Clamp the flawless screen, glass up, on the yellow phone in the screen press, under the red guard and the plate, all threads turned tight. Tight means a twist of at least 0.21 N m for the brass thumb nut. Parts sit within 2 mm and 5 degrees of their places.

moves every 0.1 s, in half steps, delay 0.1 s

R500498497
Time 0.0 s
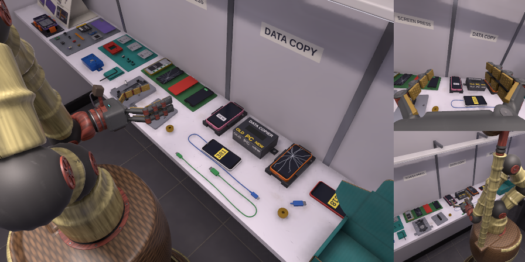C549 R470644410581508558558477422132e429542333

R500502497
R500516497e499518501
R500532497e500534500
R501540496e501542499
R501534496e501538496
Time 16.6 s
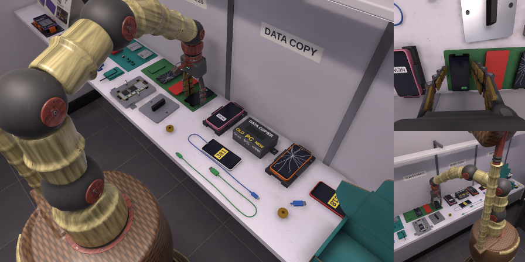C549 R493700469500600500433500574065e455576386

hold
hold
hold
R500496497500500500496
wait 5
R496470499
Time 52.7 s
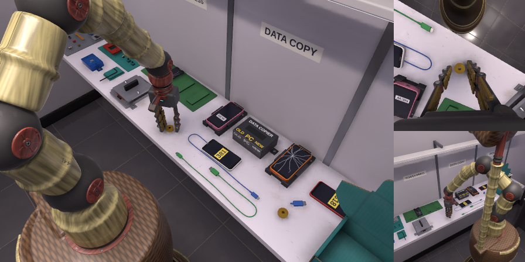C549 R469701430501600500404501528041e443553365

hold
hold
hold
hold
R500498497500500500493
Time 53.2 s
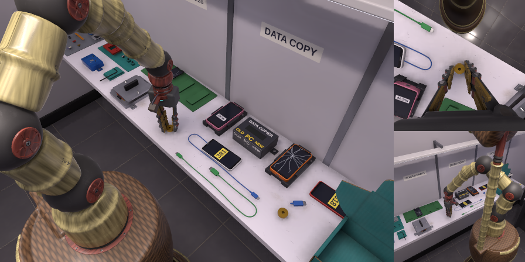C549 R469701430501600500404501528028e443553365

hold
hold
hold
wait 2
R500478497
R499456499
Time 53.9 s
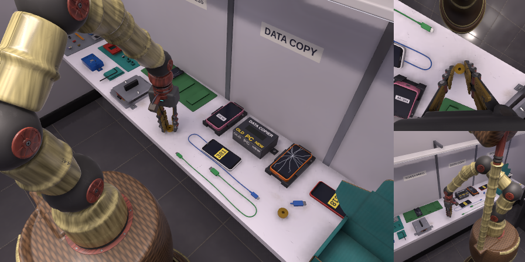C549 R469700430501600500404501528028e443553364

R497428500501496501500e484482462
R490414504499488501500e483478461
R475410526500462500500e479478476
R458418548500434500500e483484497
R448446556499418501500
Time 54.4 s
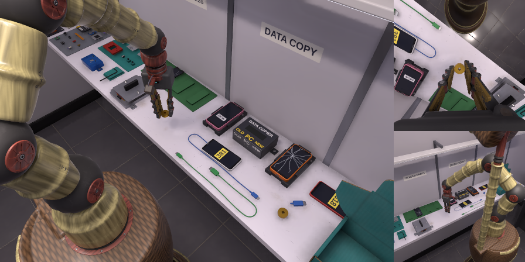C549 R464680436501600500400501501028e438547356

R448472556500410503500
R451488550500408503500
R452492549501408501500
R452496549501408501500
R452498549501408501500
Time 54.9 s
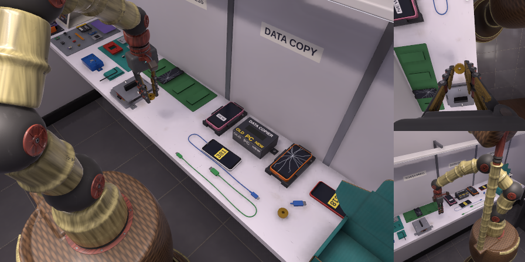C549 R451676451501600499432500427028e436548364

R452496549501408501500
R451496550503408503500
R451496550503408503500
R452496549501408501500
R452496549501408501500
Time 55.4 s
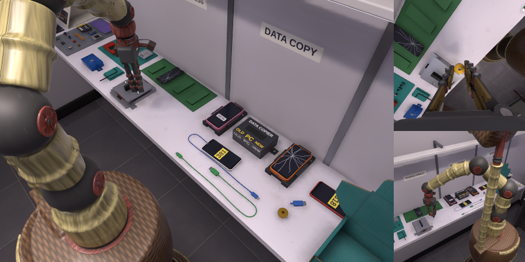C549 R438676465500600500510500400028e432551375

R452496549501408501500
R452496549501408501500
R451498550501408501500
R445506556501410501500
R441516563501418501500
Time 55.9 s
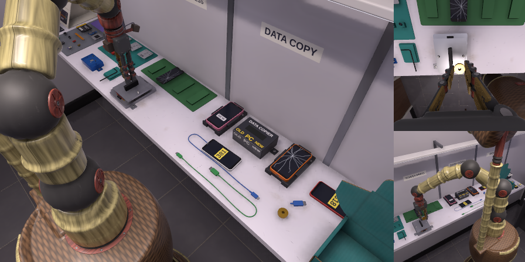C549 R424677479500600500581499441028e428556387

R448534553501438501500
R462548539501462501500
R480546517501482501500
R494534503
R501518496
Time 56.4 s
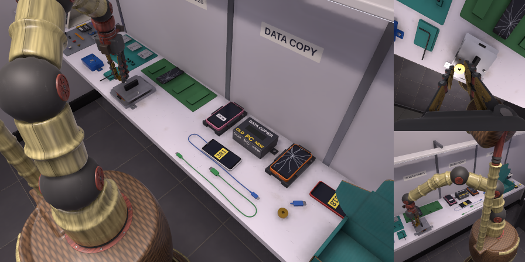C549 R416688489500600499596500470028e424564398

R503504494501500501500
R501498496
hold
hold
hold
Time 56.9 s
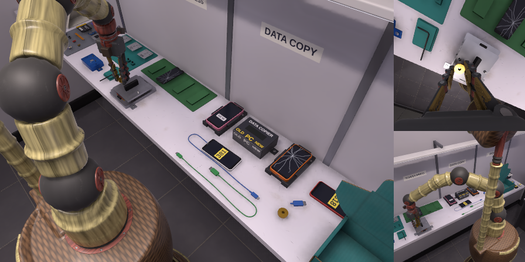C549 R416689488500600500596500471028e424564398

hold
R503502506
R507500515
R510500521
R509500517
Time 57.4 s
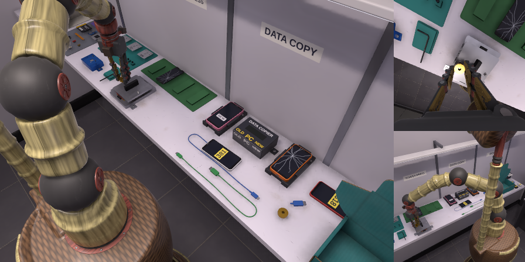C549 R417690492500600500596500471028e424566400

R506502506
R503502500
R500504497
R500508497
R500506497
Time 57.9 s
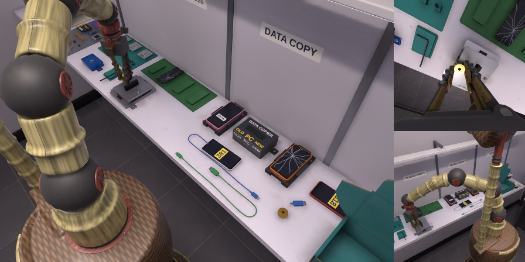C549 R418692493500600500596500470027e425568402

R500504497
hold
hold
R500500497501548499500
R500500497501598499500
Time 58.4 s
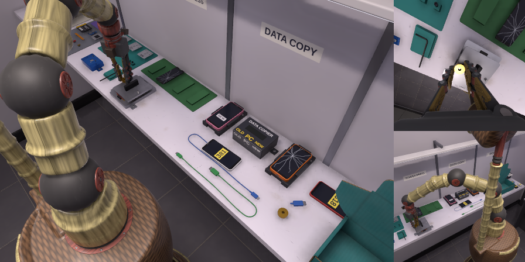C549 R418693493500600500591500459027e425568402

R500500497500620500500
R500500497500622500500
R500500497500622500500
R500500497500622500500
R500500497499622499500
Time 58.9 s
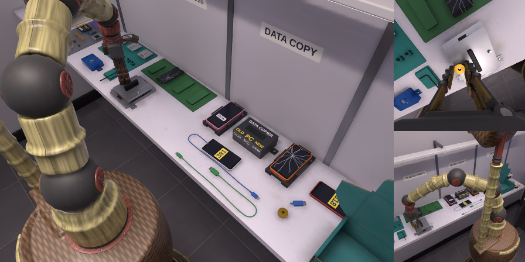C549 R418693493500600500505501400027e425567402

R500500497499622499500
R500500497500622500500
R500500497500622500500
R500500497500622500500
R500500497500622500500
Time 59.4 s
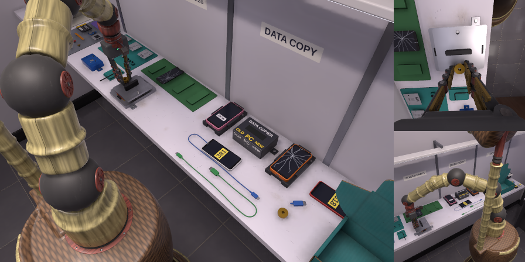C549 R418693493500600500413500450027e425567403

R500500497500622500500
R500500497501622499500
R499500496501622499500
R499500496500622500500
R499500496500622500500
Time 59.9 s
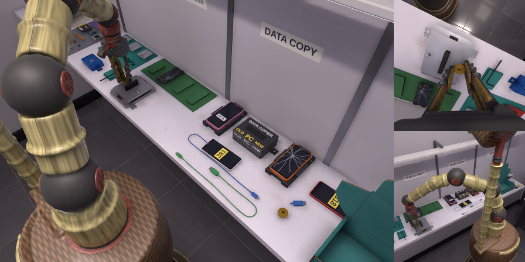C549 R418693493500600500416500554027e425567403

R499500496499622499500
R499500496499622499500
R499500499500622500500
R499500499501622499500
R499500499500622497500
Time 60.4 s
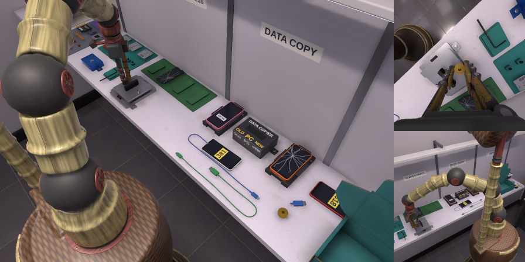C549 R418693492500600500511500599027e425567403

R499500499500622500500
R499500499500622500500
R499500499500622500500
R499500499501612499510
R500500497501572499509
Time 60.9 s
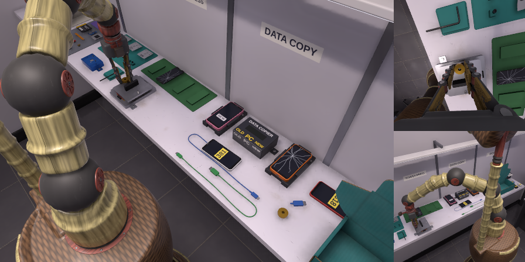C549 R418693493500600500593500538027e424567403

R500500497500530500500
hold
hold
hold
hold
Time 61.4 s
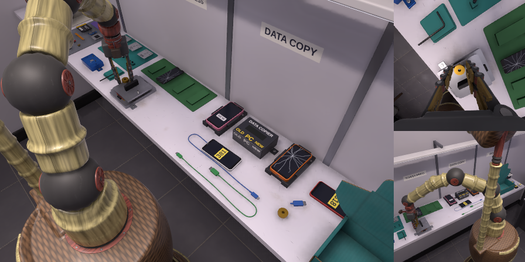C549 R418694493500600500597500525037e425567404

hold
hold
hold
R500496497500450500500
R500494497500402500500
R500494497501382501500
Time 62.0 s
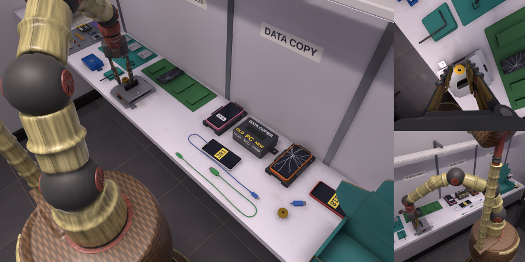C549 R418694493500600500588500548036e424566403

R500494497501380501500
R501494496500380500500
R501494496500380500500
R500496497499380501500
R500496497499380501500
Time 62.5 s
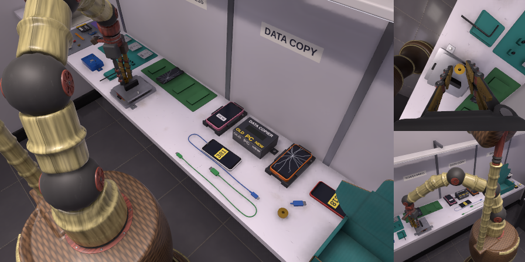C549 R418693492500600500498500600036e424566403

R500496497501380501500
R500494497501380501500
R501494496500382500500
R500496497500382500500
R500498497500380500500
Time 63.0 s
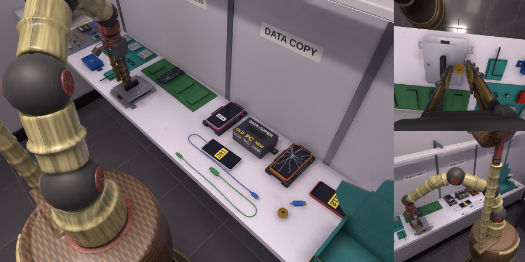C549 R418693492500600500411500545036e424566403

R500498497500380500500
R500496497499380501500
R500496497500380503500
R500496497501380501500
R501496496501380501500
